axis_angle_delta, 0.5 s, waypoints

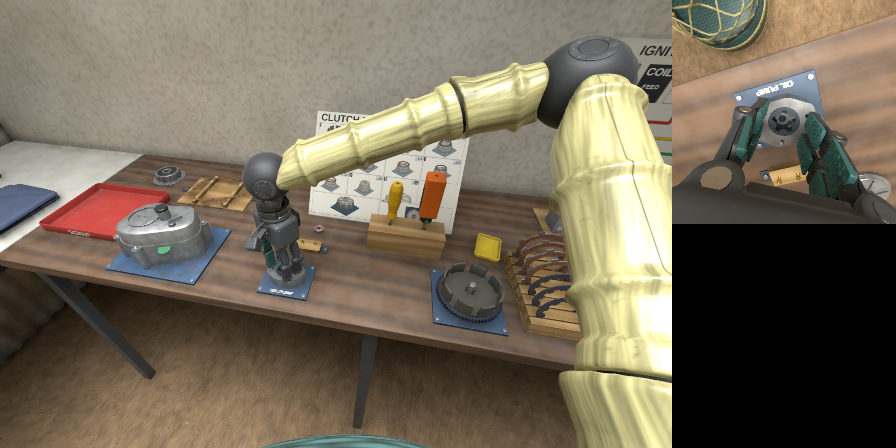R 595 63 62, 1 0 -100, 77 64 0, 47. Base. Camera 135 -9 571, 75 -8 -65, -11 -99 0

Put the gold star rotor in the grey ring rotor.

position: 6.6 -0.6 3.7; rotation: 0.01 0.01 1.00 32.5; gripper: 5.8
base: 0.0 0.0 0.0
